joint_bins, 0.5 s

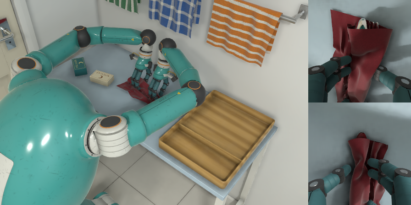R joints 116 42 -72 79 -78 98 63, 529 -51 26, -25 0 -97, -97 1 25, 31, tips 0 -25 145, 12 23 146, -12 23 146. L joints 114 43 -68 79 -81 100 63, 532 56 25, -23 -1 -97, 97 0 -23, 31, tips 0 25 145, 12 -23 146, -12 -23 147. Torso joints 308. Base. Camera -294 -730 966, 56 47 -68, 65 -76 1

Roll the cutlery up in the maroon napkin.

132 136 128 149 113 118 140 146 128 115 128 128 142 128 128 142 128 131 137 128 151 114 118 138 147 128 141 128 128 114 128 128 114 128 128 128 128 128
